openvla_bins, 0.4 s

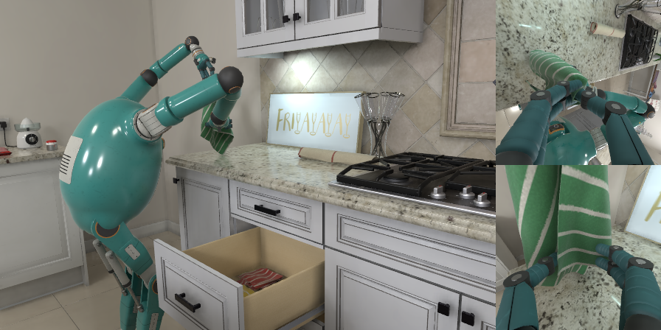R -140 -190 1945, -7 7 100, 100 -6 7, 51, tips 0 -34 145, 12 34 147, -12 34 146. L -171 -415 1961, 47 85 -25, 44 -47 -77, 0, tips 0 0 143, 12 -3 145, -12 -7 145. Base. Camera 1242, -3 -98 -19

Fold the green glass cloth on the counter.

127 127 128 128 128 128 74 128 132 128 128 124 128 128 124 128 128 128 128 128 128 128 0 128 128 128 128 128 128 128 128 128 128 128 128
